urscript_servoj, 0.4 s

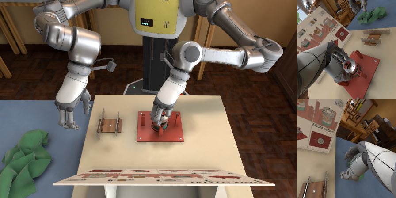R joints 86 38 -56 66 -126 86 -124, 790 -112 133, 0 0 -100, 97 -26 0, 45, tips 14 20 134, 25 81 135, 7 82 135, -11 43 71. L joints 65 54 -55 117 54 -76 56, 669 132 74, 1 -1 -100, -94 33 -2, 48, tips 13 -18 134, 26 -83 135, 6 -82 135, -11 -47 60. Torso joints 573. Camera 1151 178 667, -67 -13 -73, -21 98 2
servoj([1.4945, 0.6701, -0.9710, 1.1517, -2.2022, 1.4968, -2.1712]) # right
rq_move(144) # right
set_thumb([0.014, 0.020, 0.134]) # right
set_index([0.025, 0.081, 0.135]) # right
set_middle([0.007, 0.082, 0.135]) # right
set_ring([-0.011, 0.043, 0.071]) # right
servoj([1.1296, 0.9352, -0.9633, 2.0432, 0.9392, -1.3301, 0.9694]) # left
rq_move(137) # left
set_thumb([0.013, -0.018, 0.134]) # left
set_index([0.026, -0.083, 0.135]) # left
set_middle([0.006, -0.082, 0.135]) # left
set_ring([-0.011, -0.047, 0.060]) # left
set_torso([0.573])

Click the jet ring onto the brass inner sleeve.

servoj([1.4938, 0.6691, -0.9716, 1.1505, -2.2030, 1.4959, -2.1712]) # right
rq_move(143) # right
set_thumb([0.013, 0.020, 0.134]) # right
set_ring([-0.011, 0.044, 0.071]) # right
servoj([1.0951, 0.9290, -0.9965, 2.0360, 0.8896, -1.2915, 0.9777]) # left
rq_move(173) # left
set_thumb([0.016, -0.059, 0.121]) # left
set_index([0.024, -0.061, 0.130]) # left
set_middle([0.006, -0.064, 0.129]) # left
